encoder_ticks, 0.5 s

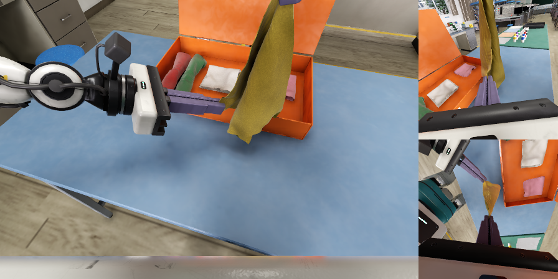R joints 144 -1 -131 58 -31 114 -15, 424 -100 371, -19 -26 -95, 81 -58 0, 2. L joints 115 47 -128 126 -47 0 -41, 430 -16 169, 28 -86 -42, -95 -31 0, 2. Torso joints 302. Base. Head 0 55. Camera 142 0 460, 57 0 -82, 0 -100 0
3686,2035,560,2707,1699,3342,1879,2,3351,2587,588,3479,1514,2045,1586,2,302,0,0,2048,2047,2673

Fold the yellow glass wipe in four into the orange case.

3680,2035,605,2732,1665,3285,1796,0,3378,2692,659,3426,1527,2320,1556,0,302,0,0,2048,2048,2673
